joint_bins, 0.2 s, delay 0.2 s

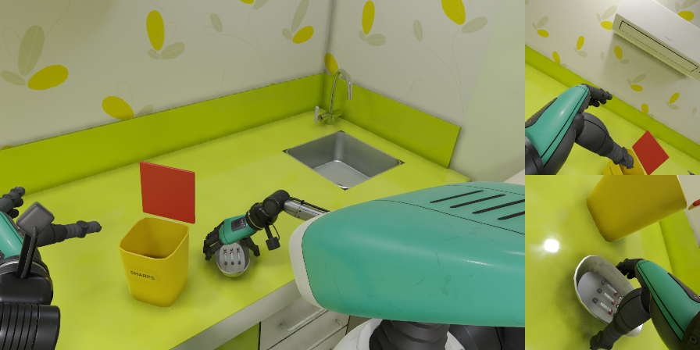R joints 52 37 -51 73 70 -54 -44, 610 -196 18, 22 -13 -97, 52 86 0, 96, tips 15 -19 119, 21 113 120, 4 113 121, -13 114 118, -28 111 98. L joints 22 51 21 143 55 -73 94, 422 230 458, 61 -73 -31, -79 -58 -21, 96, tips 15 12 123, 21 -106 124, 4 -106 125, -13 -107 122, -28 -104 102. Torso joints 390. Camera -122 311 826, 66 -54 -53, -61 -79 4

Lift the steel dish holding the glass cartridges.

128 128 128 128 128 128 128 233 128 129 128 128 129 127 128 121 128 128 122 128 128 125 129 128 128 128 128 128 128 128 255 128 128 128 128 128 128 128 128 128 128 128 128 128 128 128 128
